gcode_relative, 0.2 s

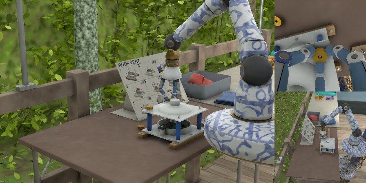R 421 -237 137, 0 0 -100, -93 -36 0, 23, tips 0 -19 147, 17 10 147, -18 10 147. Base. Camera 44 1471 665, 29 -92 -27, -95 -30 0

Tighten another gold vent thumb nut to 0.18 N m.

G91 G1 X0.0 Y0.0 Z-0.3 A0.0 B0.0 C2.9 S24.6
M100 (thumb) 0.0 -4.4 0.9
M100 (index) 4.4 2.2 1.3
M100 (middle) -4.4 2.3 1.3
